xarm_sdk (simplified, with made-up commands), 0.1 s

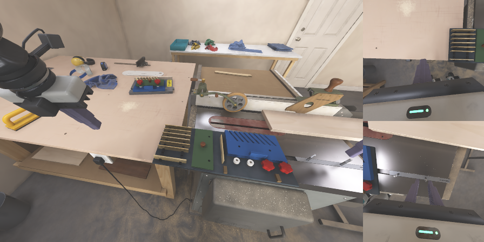R 376 -618 1000, 0 0 -100, -16 -99 0, 30. L 408 260 1113, 31 0 -95, 0 -100 0, 0. Base. Head 0 44. Camera 152 0 1374, 72 0 -69, 0 -100 0
right.set_servo_cartesian([376.0, -617.9, 999.8, 179.9, -0.1, -9.0])
right.set_gripper_position(199)
left.set_servo_cartesian([407.9, 260.0, 1113.4, 179.8, -18.0, 0.2])
left.set_gripper_position(0)
base.move(0.0, 0.0, 0.0)
head.move(0.0, 44.0)

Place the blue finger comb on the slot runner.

right.set_servo_cartesian([378.0, -599.9, 1003.8, 179.9, -0.1, -3.0])
right.set_gripper_position(173)
left.set_servo_cartesian([407.8, 260.3, 1113.3, 179.8, -18.0, 0.3])
left.set_gripper_position(2)
base.move(-0.1, 0.0, 0.0)
head.move(0.1, 43.9)
